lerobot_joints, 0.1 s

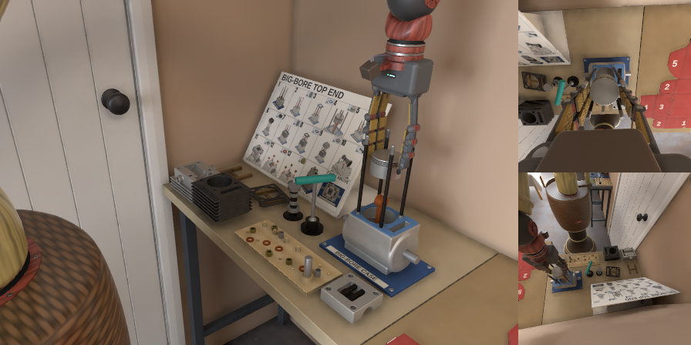R joints 21 33 22 69 1 56 -5, 686 -249 241, 0 1 -100, -29 -96 -1, 59. Torso joints 265. Base. Camera -58 -507 562, 71 54 -44, 61 -79 0
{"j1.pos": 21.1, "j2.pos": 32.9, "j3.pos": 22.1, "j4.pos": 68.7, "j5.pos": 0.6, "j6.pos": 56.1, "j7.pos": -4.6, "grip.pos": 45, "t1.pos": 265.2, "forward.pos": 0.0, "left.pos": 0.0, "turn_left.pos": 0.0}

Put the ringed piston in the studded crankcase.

{"j1.pos": 21.1, "j2.pos": 34.2, "j3.pos": 23.4, "j4.pos": 68.9, "j5.pos": 0.6, "j6.pos": 53.0, "j7.pos": -4.6, "grip.pos": 39, "t1.pos": 265.3, "forward.pos": 0.0, "left.pos": 0.0, "turn_left.pos": 0.0}
